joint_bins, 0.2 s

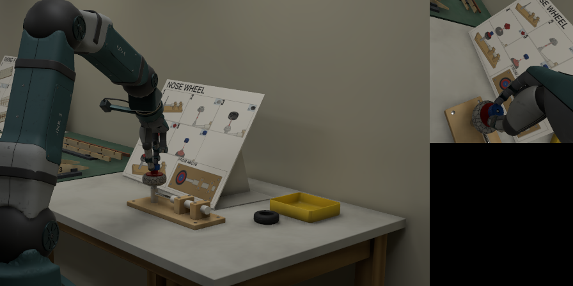R joints -34 14 101 28 0, 521 332 956, 0 0 -100, 83 56 0, 10, tips 13 29 124, 18 63 126, 7 45 69. Torso joints 477. Base. Camera -364 -1057 1314, 60 78 -18, 80 -61 2

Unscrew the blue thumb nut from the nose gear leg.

128 128 128 128 128 0 128 129 128 129 126 127 128 128 128 128 128 128 128
